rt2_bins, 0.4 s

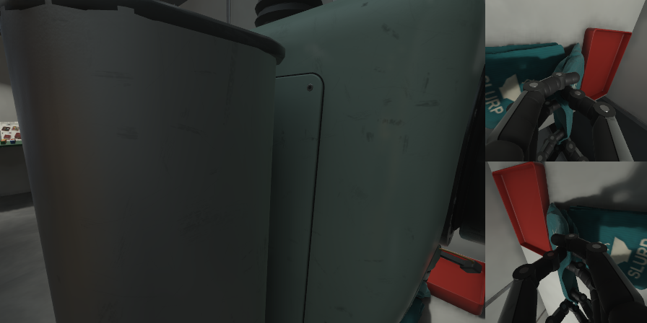R 484 -81 167, 57 9 -82, -82 -2 -57, 3, tips 0 -7 144, 23 -10 141, 0 13 147, -23 2 146. L 483 52 166, 57 -7 -82, 82 0 57, 4, tips 0 1 142, 23 8 141, 0 -21 147, -23 -8 146. Base. Camera -155 -163 533, 66 72 -22, 74 -68 1

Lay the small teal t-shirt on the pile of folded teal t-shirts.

0 109 128 115 128 131 128 254 128 128 128 128 128 128 128 128 128 128 128 128 108 128 115 129 131 129 255 128 128 128 128 128 128 128 128 128 128 128 128 128 128 128
